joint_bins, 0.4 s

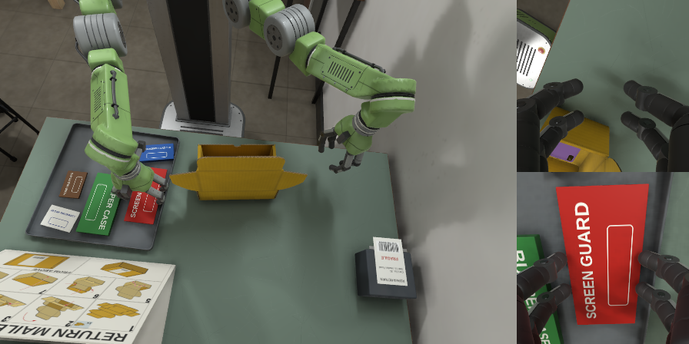R joints -19 9 68 20 40 -119 -28, 563 -27 21, 2 0 -100, 4 100 0, 70, tips 19 -43 147, 18 43 146, -18 43 147, -18 -43 147. L joints 41 1 89 19 126 150 -69, 442 473 124, 2 -14 -99, 86 51 -6, 39, tips 18 28 147, 18 -28 147, -18 -28 147, -18 28 146. Torso joints 672. Base. Camera 825 229 808, -41 6 -91, -7 99 10

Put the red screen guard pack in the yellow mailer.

128 127 128 128 128 129 128 131 128 128 128 128 124 128 128 124 128 128 132 128 128 128 128 128 128 128 128 81 128 128 128 128 128 128 128 128 128 128 128 128 128 128 128 128
